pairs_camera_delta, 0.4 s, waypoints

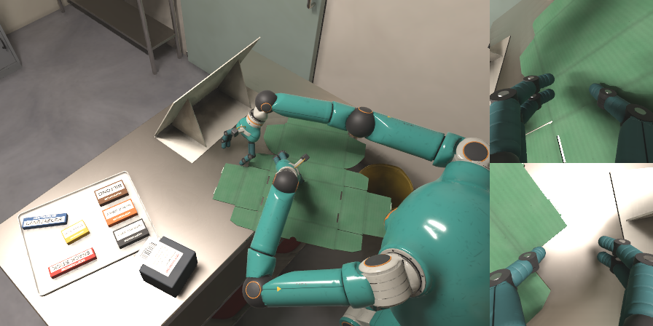R -35 -35 1459, -44 66 61, -64 -70 31, 69, tips 0 -43 145, 12 43 146, -12 43 146. L 151 7 1415, 16 -21 97, 66 75 6, 46, tips 0 33 145, 12 -30 147, -12 -30 147. Base. Camera 1158, 0 -61 -79

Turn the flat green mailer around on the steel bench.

R: position x=-6 y=+15 z=-6 rotation rx=+0.4 ry=-0.1 rz=+0.1 grip=+1 thumb thumb_x=+0 thumb_y=-1 thumb_z=+0 index index_x=+0 index_y=+0 index_z=+0 middle middle_x=+0 middle_y=+0 middle_z=+0 | L: position x=+1 y=+2 z=+4 rotation rx=-0.2 ry=+0.0 rz=+0.0 grip=+8 thumb thumb_x=+0 thumb_y=+9 thumb_z=+1 index index_x=+0 index_y=+0 index_z=+0 middle middle_x=+0 middle_y=+0 middle_z=+0 | base forward=+0 left=+0 turn_left=+0.0
